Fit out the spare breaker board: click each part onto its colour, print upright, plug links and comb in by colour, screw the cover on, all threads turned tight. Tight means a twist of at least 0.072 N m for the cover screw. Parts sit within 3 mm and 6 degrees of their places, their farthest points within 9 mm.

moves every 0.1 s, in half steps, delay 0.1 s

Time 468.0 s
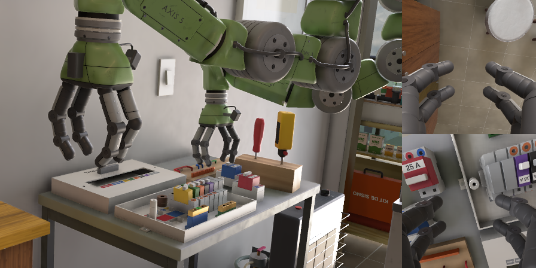C512 R518589606506599490414499448064t518460646i518540646m482540646r482460646e588538589 L466545430500600500586500450039t518528646i518473646m482473646r482528647e523509474

R535500560507572502500
R535502560508572500500
R535502560508572500500
R533502559508570500500
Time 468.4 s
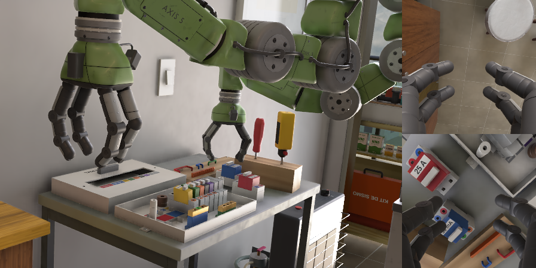C512 R525590619500600494400500500064t518460646i518540646m482540646r482460646e594542591 L466545430500600500586500450039t518528646i518473646m482473646r482528647e523509474

R531502556509568498500
R530502551507562496500
R524502545506554497500
R519506534504540499500
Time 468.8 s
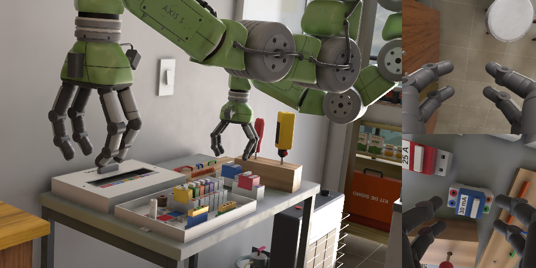C512 R531591630500600499410500545064t518460646i518540646m482540646r482460646e596544592 L466545430500600500586500450039t518528646i518473646m482473646r482528647e523509474

R513506521504524499500
R508506509501512499500
hold
hold
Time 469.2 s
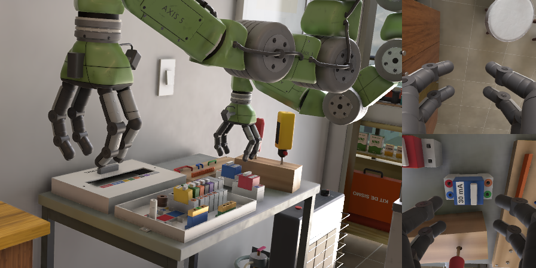C512 R532592633501600500417500555064t518460646i518540646m482540646r482460646e596545593 L466545430500600500586500450039t518528646i518473646m482473646r482528647e523509474

hold
R503484500
R500470497500494500500
R492474483503476500500
R484488466503456500500
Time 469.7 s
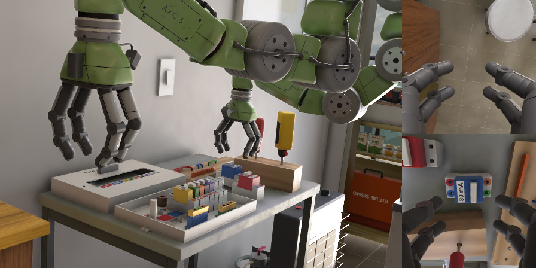C512 R532588632500600500414500552064t518460646i518540646m482540646r482460646e595543592 L466545430500600500586500450039t518528646i518473646m482473646r482528647e523509474

R477496456501444499500
R474498453501440499500
R475500450503436500500
R473498449504432502500
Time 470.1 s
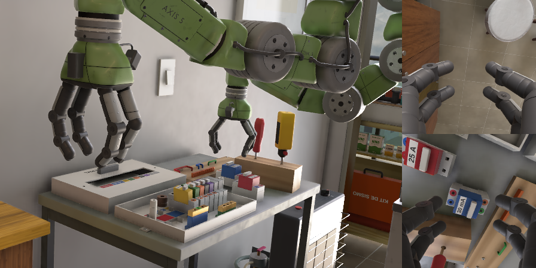C512 R526587623501600503401500513064t518460646i518540646m482540646r482460646e594542589 L466545430500600500586500450039t518528646i518473646m482473646r482528647e523509474

R472498447504430502500
R473500446501428501500e495490486 Le500502500
R472500445501428501500
R472500445503428503500
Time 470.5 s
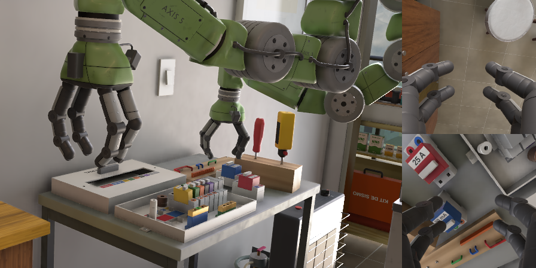C512 R520587611498600505408500461064t518460646i518540646m482540646r482460646e593541586 L466545430500600500586500450039t518528646i518473646m482473646r482528647e523509474

R472500442503428503500
R472500442500430503500
R472500442500430503500
R472500442500428503500
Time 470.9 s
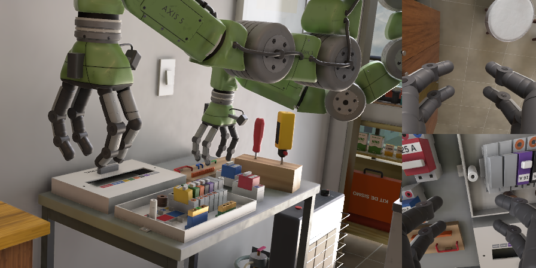C512 R513588599494600504440500420064t518460646i518540646m482540646r482460646e591540584 L466545430500600500586500450039t518528646i518473646m482473646r482528647e523509474

R472498439500428503500
R472500439500428503500
R472500439500428503500
R471500437499430501500
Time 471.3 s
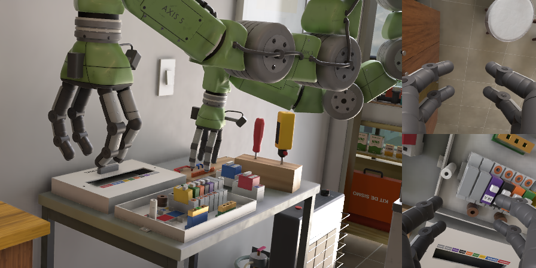C512 R506588585491600501490500400064t518460646i518540646m482540646r482460646e587539581 L466545430500600500586500450039t518528646i518473646m482473646r482528647e523509474

R471502435499430501500
R472500436500430503500
R474500438500430503500
R475500442499434501500
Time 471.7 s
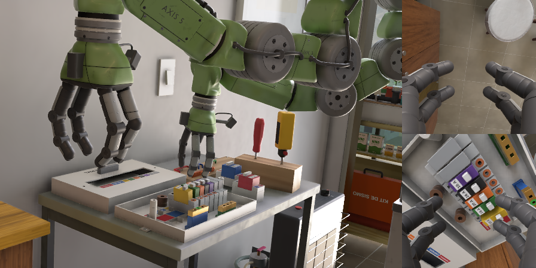C512 R500588571491600496541500409064t518460646i518540646m482540646r482460646e581536578 L466545430500600500586500450039t518528646i518473646m482473646r482528647e523509474

R476502446499440501500
R479502452499446501500
R488504465499462501500
R494506478499476501500
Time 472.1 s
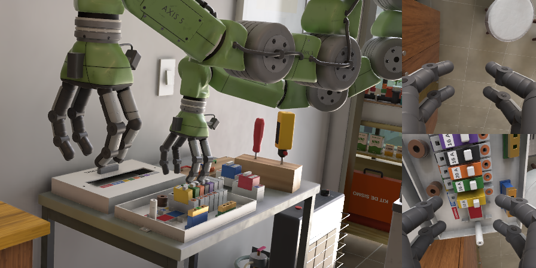C512 R494589560494599492576500435064t518460646i518540646m482540646r482460646e575533575 L466545430500600500586500450039t518528646i518473646m482473646r482528647e523509474

R499506490
R500500497499496501500
hold
hold
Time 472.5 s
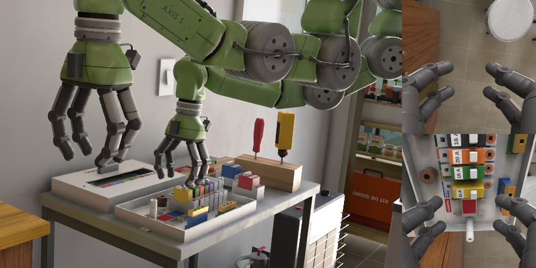C512 R493590558494599491581500441064t518460646i518540646m482540646r482460646e574533574 L466545430500600500586500450039t518528646i518473646m482473646r482528647e523509474

hold
R501518499516502491500t500506500i500494500m500494500r500505500
R501536499528502480500t500511500i500489500m500489500r500511500
R500538497522500486500t500512500i500488500m500488500r500512500
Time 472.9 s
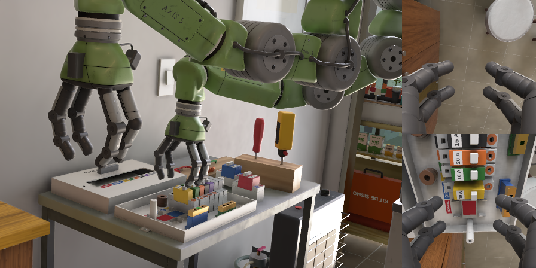C512 R494593558499600498580500440060t518463646i518538646m482538646r482462646e569531571 L466545430500600500587500450039t518528646i518473646m482473646r482528647e523509474

R501532499t500512500i500488500m500488500r500512500
R504524502t500501500i500498500m500498500r500501500
R505514503500500500500t500504499i500493499m500494499r500506499
Rt500509497i500485496m500488497r500512497
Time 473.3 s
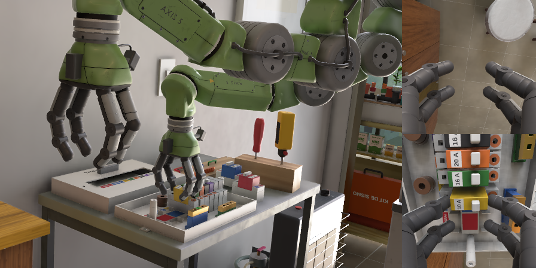C512 R493599558503600505580501440043t518471647i518530647m482528646r482472646e567531570 L465545430500600500586500450039t518528646i518473646m482473646r482528647e523509474

Rt500514496i500480494m500483495r500518495
Ri500482495r500514496
R501500499t500517496i500479494m500489497r500511497
Rm500494499r500505499
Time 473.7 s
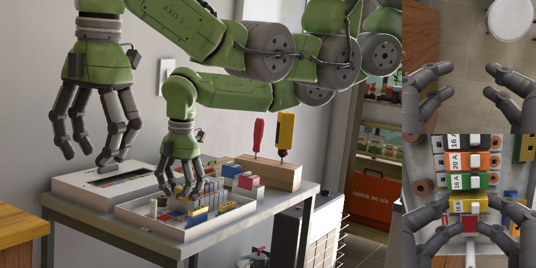C512 R493600558503600505580500440040t518472646i518528646m482512642r482488642e567531570 L466545430500600500586500450039t518528646i518473646m482473646r482528647e523509474

hold
Ri500478494m500499500
hold
R506500500499500501500t500519494i500474492m500496498r500504498
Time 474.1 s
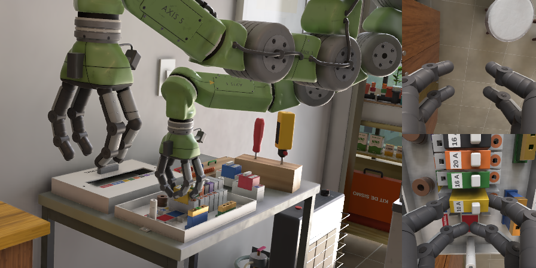C512 R493600558503600505580501440039t518473647i518528646m482508641r482492641e567531570 L466545430500600500586500450039t518528646i518473646m482473646r482528647e523509474

R505500503494500505500t500527489i500462484m500486492r500515492
R507498507491500508500t500529488i500461483m500484491r500516491
R509498510487500509500t500532487i500458481m500483491r500517491
R509496508485500510500
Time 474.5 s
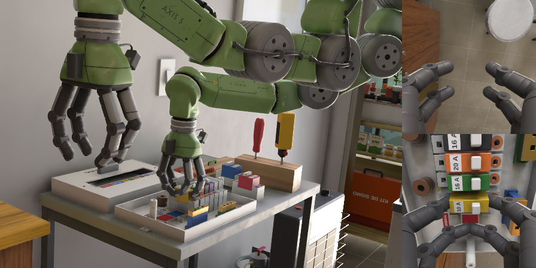C512 R494599559499600499580501441038t518474646i518528646m482505640r482495640e571534572 L466545430500600500586500450039t518528646i518473646m482473646r482528647e523509474

R509498508488500511500
R508498506491500508500
R505502503494500505500
R506508500
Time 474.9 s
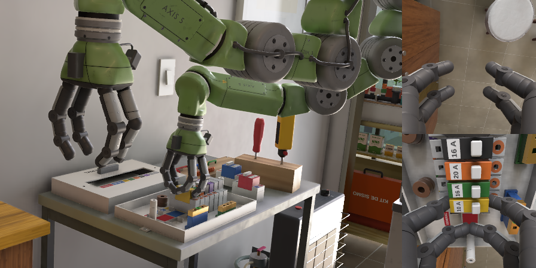C512 R495599560493599492580501440038t518474646i518528646m482505640r482495640e576536575 L466545430500600500586500450039t518528646i518473646m482473646r482528647e523509474

R506514500
R507518502
R508524500
R510528502
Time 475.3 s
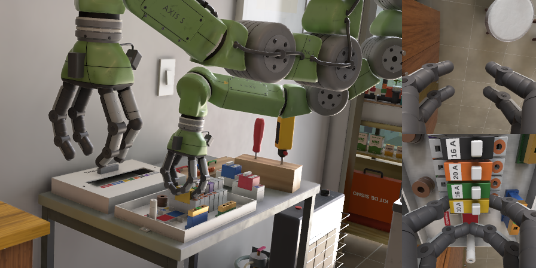C512 R495600560492599492580502440038t518474646i518528646m482505640r482495640e576537575 L466545430500600500587500450039t518528646i518473646m482473646r482528647e523509474

R510528502
hold
hold
R507518502
R506506500
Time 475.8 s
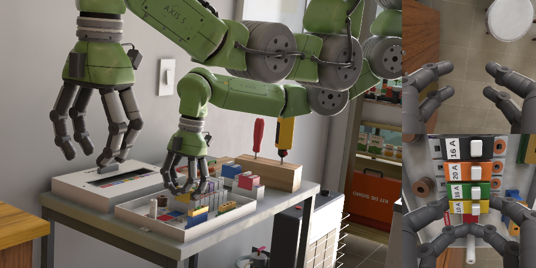C512 R495600560492599493580502440038t518474646i518528645m482505640r482495640e576537575 L466545429500600500586500450039t518528646i518473646m482473646r482528647e523509474

R504498502
R503492500
hold
hold
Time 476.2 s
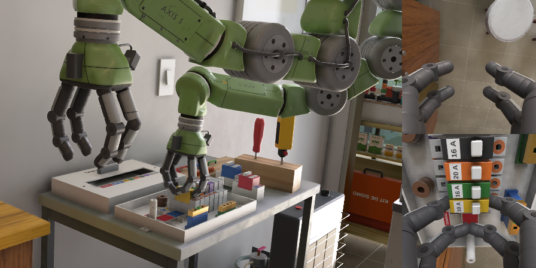C512 R495599560493599492580501440038t518474646i518528646m482505640r482495640e576537575 L465545430501600500586500450039t518528646i518473646m482473646r482528647e523509474

hold
R503490500
R503488500
hold
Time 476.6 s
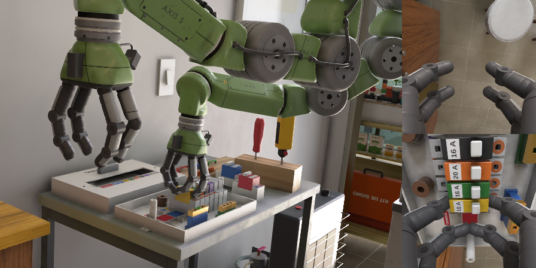C512 R495599560493599492580501441038t518474646i518528647m482505640r482495640e577537575 L466545430500600500586500450039t518528646i518473646m482473646r482528647e523509474

hold
hold
R503494500t500516495i500476493m500492496r500509496
R503498500t500499500i500499500m500499500r500501500
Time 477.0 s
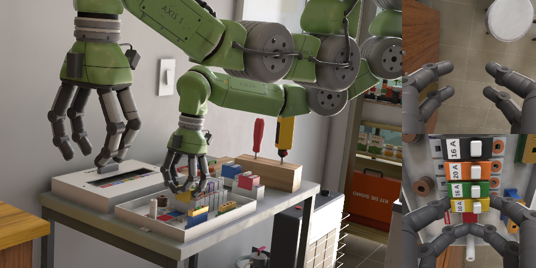C512 R495599560492599492580501440039t518475646i518529647m482505640r482495640e577537575 L466545430500600500586500450039t518528646i518473646m482473646r482528647e523509474

R503500500i500501500m500501500r500499500
R503502500t500498500i500501500m500501500r500499500
Rt500498500i500501500m500502500r500498500
Rt500498500i500502500m500502500r500498500
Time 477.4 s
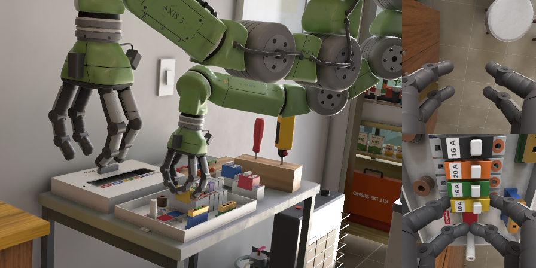C512 R495599560492599492580501440044t518472647i518532647m482507641r482492641e576536575 L466545430500600500587500450039t518528646i518473646m482473646r482528647e523509474

R504502502t500492500i500508499m500516503r500484503
Rt500490500i500511499m500524505r500476505
Rt500493500i500507499m500524505r500476505
Ri500502500m500517503r500483503
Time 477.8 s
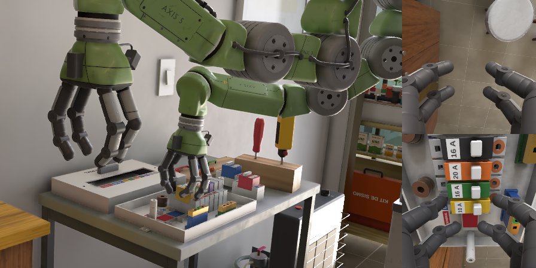C512 R495599560492599492580501440062t518463647i518540647m482527645r482473645e576537575 L466545430500600500586500450039t518528646i518473646m482473646r482528647e523509474

Ri500497500m500509501r500491501
hold
hold
R503502500m500502500r500498500
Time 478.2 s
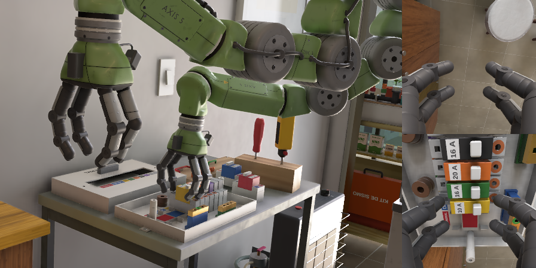C512 R495599560492599492580501440059t518463647i518538647m482536646r482464646e576537575 L466545430500600500586500450039t518528646i518473646m482473646r482528647e523509474

R503506500
R504510499
R506514500
R506518500i500499501
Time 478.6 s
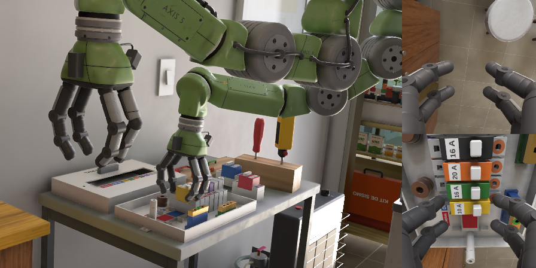C512 R495600560493599492580501441059t518462647i518537646m482537646r482463646e576537575 L466545430500600500586500450039t518528646i518473646m482473646r482528647e523509474

R506520500
Rt500501500
Ri500499502
R504514502
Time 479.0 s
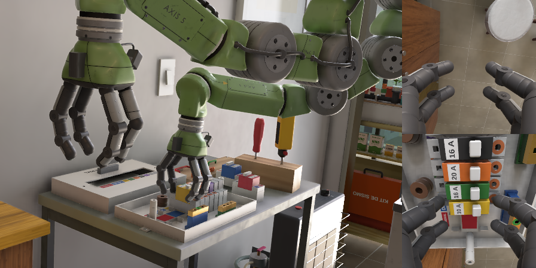C512 R495600560493599492580501441059t518463647i518537645m482537646r482463646e575536575 L466545430500600500586500450039t518528646i518473646m482473646r482528647e523509474

R504506502i500499503
R503500500
R503494500
hold
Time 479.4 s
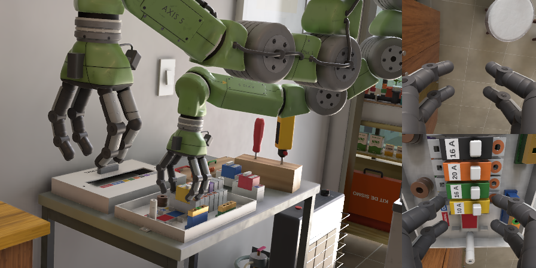C512 R495599560494599492580501441058t518463647i518537648m482537646r482463646e576536575 L466545430500600500586500450039t518528646i518473646m482473646r482528647e523509474

hold
Ri500500499
R503498500
Rt500503500i500496499m500498501r500503501
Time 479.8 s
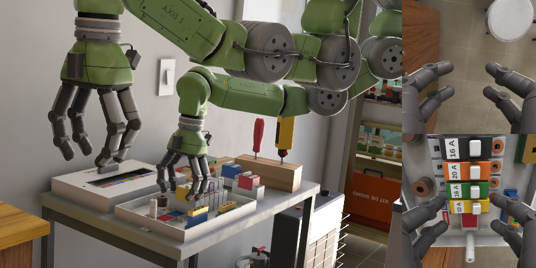C512 R495599560493599492580501440057t518463647i518536647m482537646r482463646e576537575 L466545430500600500586500450039t518528646i518473646m482473646r482528647e523509474

R501498501499500499500t500509500i500490499m500492500r500508500
Rt500512500i500487499m500488500r500512500
Rt500512500i500487500m500488500r500512500
R504500502t500505500i500501500m500489500r500511500
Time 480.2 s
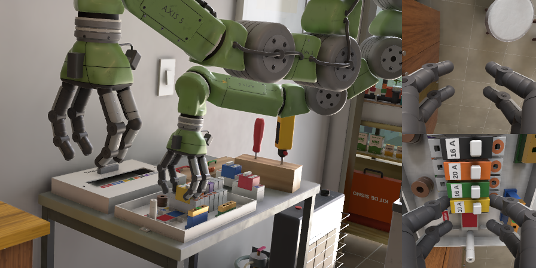C512 R495599560493599492580500440041t518473647i518530647m482527646r482473647e576536575 L466545430500600500586500450039t518528646i518473646m482473646r482528647e523509474

Rt500506498i500490497m500494498r500506498
Rt500516494i500475491m500482493r500518493
R503504500t500526489i500461483m500471485r500529485
R503506500t500528488i500459482m500472486r500528485
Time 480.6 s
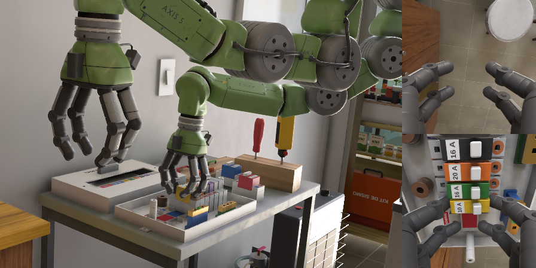C512 R495599560493599492580500440039t518474646i518529646m482510641r482491641e576536575 L466545430500600500586500450039t518528646i518473646m482473646r482528647e523509474

R506510500t500530488i500457481m500480490r500520490
R507514502m500485493r500515493
R507520502
R508524500
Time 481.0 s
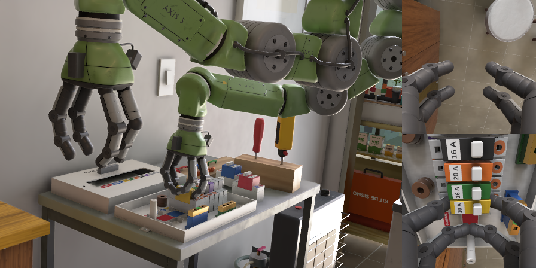C512 R495600560493599492580501440038t518474646i518528646m482505639r482495640e576536575 L466545430500600500587500450039t518528646i518473646m482473646r482528647e523509474

R510530502
R513534502
hold
R511534503
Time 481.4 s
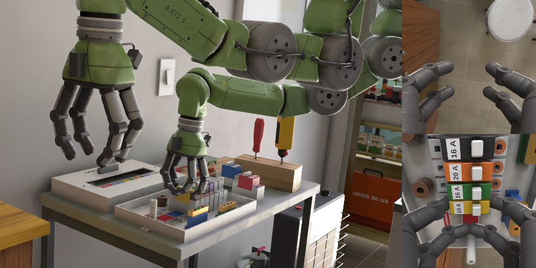C512 R495600560493599492580501440038t518474646i518528645m482505639r482495640e575536575 L466545429500600500586500450039t518528646i518473646m482473646r482528647e523509474

hold
hold
R510522502497500500500t500516495i500477494m500492496r500508496
R508512500t501500500i500499500m500499500r500501500
R506504500t500499500i500501500m500501500r500499500
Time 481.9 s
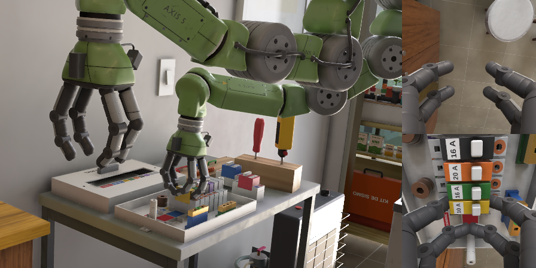C512 R495600560493599492580501440039t518473646i518528645m482506640r482494640e575536575 L466545429500600501586500450039t518528646i518473646m482473646r482528647e523509474

R506498500t500499500i500502500m500501500r500499500
R506498500t500499500i500502500m500502500r500498500
Rt500498500i500502500m500502500r500498500
Rt500492500i500508501m500517504r500483504
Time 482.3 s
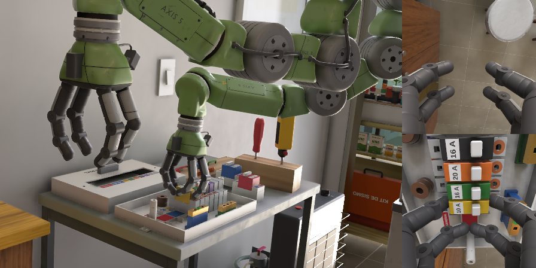C512 R495600560493599492580500440045t518470646i518531646m482508640r482492640e576537575 L466545430500600500586500450039t518528646i518473646m482473646r482528647e523509474

R503498500t500488500i500510501m500524505r500476505
Rt500489500i500507501m500524505r500476505
Rt500497500i500506501m500516503r500484503
Rt500502500i500503500m500509501r500491501
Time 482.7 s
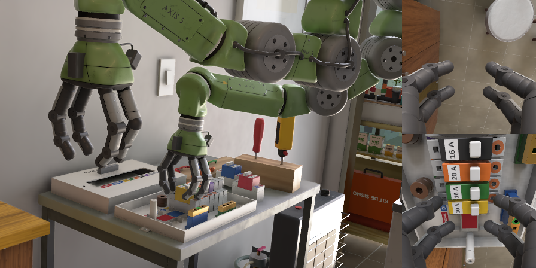C512 R495600560493599491580500440064t518459647i518539647m482532646r482468646e576537575 L466545430500600500586500450039t518528646i518473646m482473646r482528647e523509474

Rt500504500
hold
Ri500499500
R503496500t500497500i500501500m500504500r500496500
R503482500i500499500
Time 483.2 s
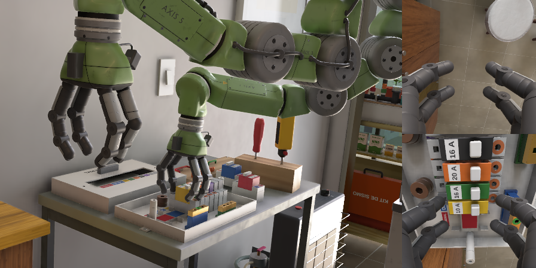C512 R495600560493599491580500440062t518463647i518541647m482536646r482464646e576537575 L466545430500600500586500450039t518528646i518473646m482473646r482528647e523509474

R504466504500504500500
R512462516501522499500
R519466531501542499500
R526476541501554499500
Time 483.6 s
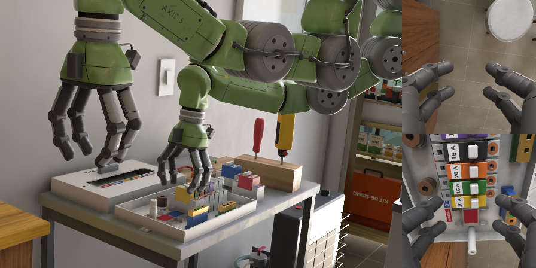C512 R496593562493599493573500432065t518460647i518540647m482540646r482460646e578536576 L466545430500600500586500450039t518528646i518473646m482473646r482528647e523509474

R526482547503560497500
R527486548502564496500
R528490550502568496500
R528492553502570496500
